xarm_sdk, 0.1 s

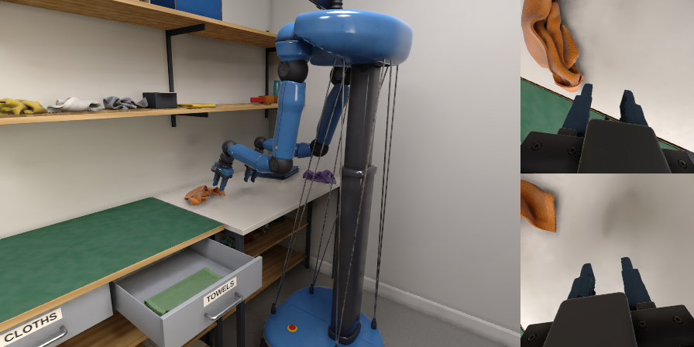R 532 -64 896, 28 11 -95, -27 -95 -19, 38. L 528 183 915, 38 0 -93, -93 1 -38, 39. Base. Camera -585 1248 1383, 60 -76 -25, -78 -62 1
right.set_servo_cartesian([531.7, -63.6, 895.8, -168.8, -13.4, -18.3])
right.set_gripper_position(340)
left.set_servo_cartesian([527.6, 183.0, 915.5, -157.8, 0.2, -90.4])
left.set_gripper_position(354)
base.move(0.0, 0.0, 0.0)

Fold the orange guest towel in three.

right.set_servo_cartesian([544.1, -54.8, 894.5, -169.5, -14.7, -9.2])
left.set_servo_cartesian([538.9, 189.1, 916.0, -155.8, -0.1, -90.4])
base.move(-0.2, 0.1, 0.0)
